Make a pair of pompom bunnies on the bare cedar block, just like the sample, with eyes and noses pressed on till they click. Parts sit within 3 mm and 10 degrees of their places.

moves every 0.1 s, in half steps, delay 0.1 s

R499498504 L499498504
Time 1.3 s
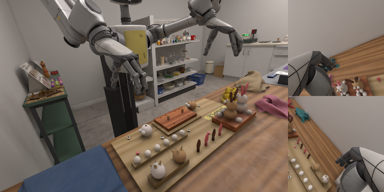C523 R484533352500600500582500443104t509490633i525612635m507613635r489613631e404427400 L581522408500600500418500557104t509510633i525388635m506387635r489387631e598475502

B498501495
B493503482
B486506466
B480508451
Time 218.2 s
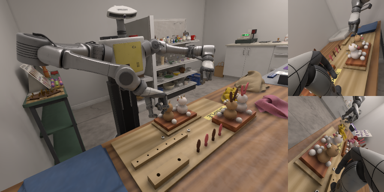C523 R510581379517597480588494548012t516531622i518571624m507547580r489543571e398501382 L583573455479597485516518597009t517467622i518431624m507453580r489457571e601539574

R505530482517532499500
R501534484516532501500
R501538484516532501500
R502542487516532501500
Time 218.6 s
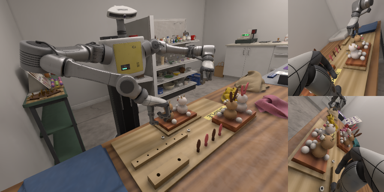C523 R511587376513598488596491528012t516531622i518571624m507547580r489543571e399506381 L583573455479597485516518597009t517467622i518431624m507453580r489457571e601539574

R502546489515532503500
R501546491514530504500
R499542494512526503500
R499530497508518503500
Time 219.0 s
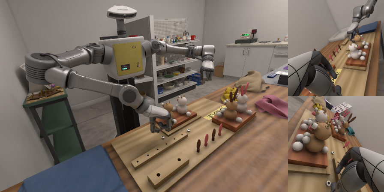C523 R511598374508600499600492502012t516531622i518571624m507547580r489543571e400519381 L583573455479597485516518597009t517467622i518431624m507453580r489457571e601539574

R498516499503510502500
hold
R499500502
hold
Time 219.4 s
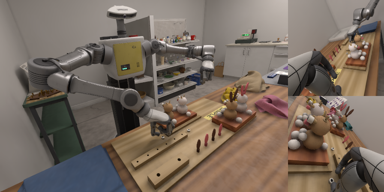C523 R511600374507600500600493497012t516531622i518571624m507547580r489543571e400522381 L583573455479597485517518597009t517467622i518431624m507453580r489457571e601539574

hold
R497500501
R497504501
R499510502
R499514502
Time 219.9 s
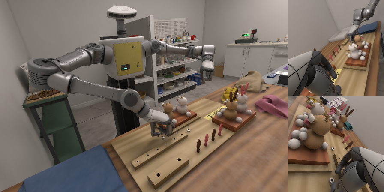C523 R511601374507600500600493497012t516531622i518571624m507547580r489543571e400522381 L583573455479597485516518597009t517467622i518431624m507453580r489457571e601539574

R499516502
R499516502
R497512501
R497506501
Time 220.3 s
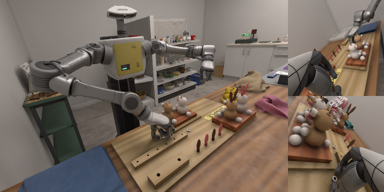C523 R511605374507600500600493497012t516531622i518571624m507547580r489543571e401525381 L583573455479597485516518597009t517467622i518431624m507453580r489457571e601539574

hold
hold
Rt500501500i500498500
Rt501504500i500495500
hold
